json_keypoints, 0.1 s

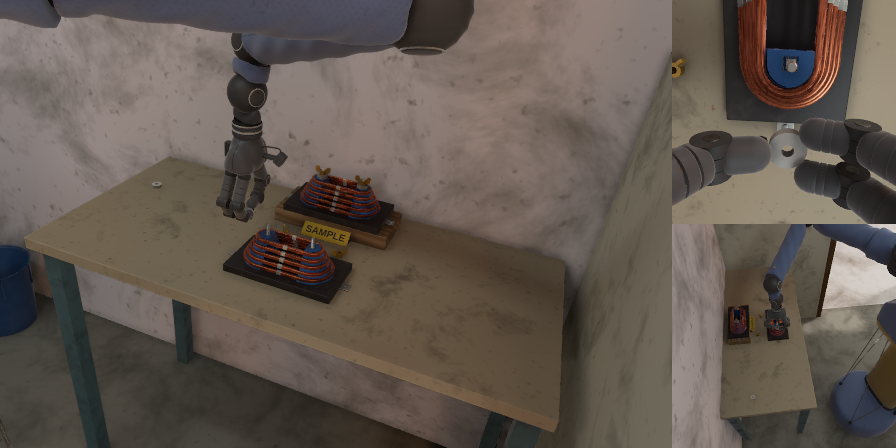R 567 -493 117, 0 0 -100, -94 33 0, 15, tips 0 -20 158, 15 19 160, -15 18 160. Base. Camera -435 -689 702, 86 0 -51, 5 -99 9
{"arm": {"points": [566.7, -493.2, 236.7, 584.0, -498.8, 116.8, 550.5, -487.2, 116.7], "thumb": [0.0, -19.6, 158.2], "index": [15.2, 18.9, 160.2], "middle": [-15.2, 17.9, 159.6]}, "base": [0.0, 0.0, 0.000]}

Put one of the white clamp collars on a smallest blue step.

{"arm": {"points": [564.0, -500.0, 236.1, 574.2, -503.3, 116.1, 554.8, -496.5, 116.1], "thumb": [0.0, -18.1, 157.3], "index": [15.2, 16.8, 159.4], "middle": [-15.2, 16.4, 158.8]}}
